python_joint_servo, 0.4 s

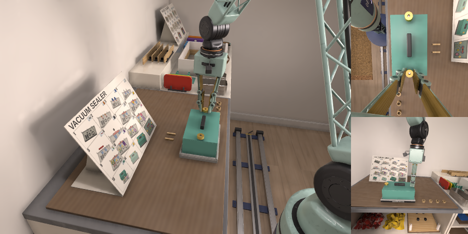R joints 47 22 121 0 37 -130, 438 -440 138, 0 0 -100, 99 -13 0, 25. Torso joints 69. Base. Camera 383 480 674, 17 -82 -55, -98 -22 2
arm.servo_j([0.824, 0.378, 2.115, 0.000, 0.654, -2.264])
arm.gripper.move(0.025)
torso.move(0.069)
base.move(0.000, 0.000, 0.000)

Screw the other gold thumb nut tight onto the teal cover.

arm.servo_j([0.824, 0.377, 2.117, 0.003, 0.651, -1.588])
arm.gripper.move(0.022)
